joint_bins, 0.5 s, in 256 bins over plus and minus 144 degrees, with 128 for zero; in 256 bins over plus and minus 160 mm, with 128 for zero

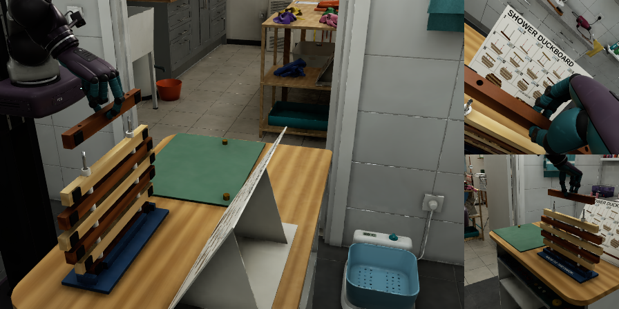R joints 41 27 -11 87 48 48 -76, 500 -348 338, 5 -1 -100, 100 -1 5, 13, tips 15 33 124, 24 61 125, 6 61 125, -10 42 56, -22 42 51. Torso joints 752. Base. Camera 1011 -1160 689, -26 86 -44, 96 28 0

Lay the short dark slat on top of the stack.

128 129 128 128 129 128 127 0 128 128 128 128 128 128 128 128 128 128 128 128 128 128 128 128 128 128 128
